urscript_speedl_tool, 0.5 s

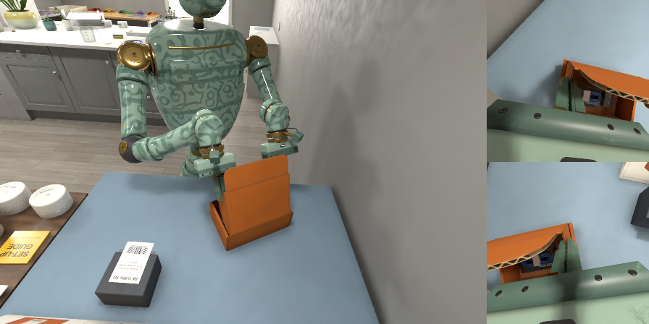R -37 506 463, 22 86 -46, -90 -1 -44, 2. L 159 506 560, 22 86 -46, -90 0 -44, 2. Base. Camera 690, 3 63 78, 100 -5 0

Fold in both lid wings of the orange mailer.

speedl(in_tool([-0.098, 0.000, 0.025, 0.00, 0.80, 0.07]), a=5) # right
rq_move(248) # right
speedl(in_tool([-0.099, -0.001, 0.026, 0.00, 0.80, -0.07]), a=5) # left
rq_move(248) # left
set_base([0.000, 0.000, 0.000])
